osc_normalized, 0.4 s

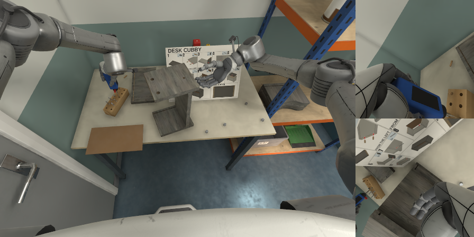R 675 -155 1083, -25 96 9, 0 9 -100, 44, tips 14 20 134, 25 80 135, 6 81 135, -11 81 131. L 782 282 981, 2 35 -94, -91 -38 -16, 28, tips 15 -29 133, 28 -79 136, 5 -69 135, -11 -64 131. Base. Head -5 56. Camera 130 -7 1570, 55 -5 -83, -9 -100 0

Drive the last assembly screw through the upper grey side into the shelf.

[0.000, 0.000, 0.000, 0.000, 0.000, 0.000, 0.15, 0.000, 0.000, 0.000, 0.000, 0.000, 0.000, 0.000, 0.000, 0.000, 0.000, 0.000, 0.000, -0.002, 0.000, -0.054, 0.000, 0.000, 0.000, 0.75, 0.000, 0.000, 0.000, 0.000, 0.000, 0.000, 0.000, 0.000, 0.000, 0.000, 0.003, -0.006, 0.000, 0.000, 0.000, 0.000, 0.000]
